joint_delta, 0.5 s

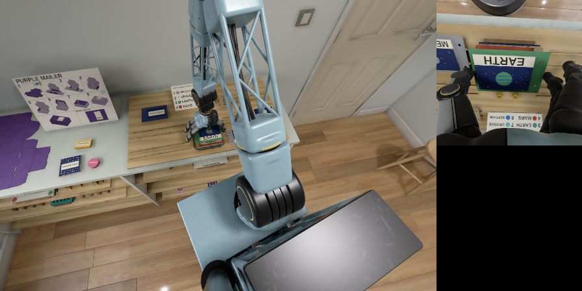R joints 4 38 2 132 -9 10 -69, 523 -18 91, 1 0 -100, 26 97 0, 148, tips 0 -87 175, 30 110 167, 0 83 177, -30 111 168. Torso joints 646. Camera -1 175 940, 44 -21 -87, -44 -90 0

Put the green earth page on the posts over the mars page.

R496520496495498484503485t500504502i500500500m500494502r500500500
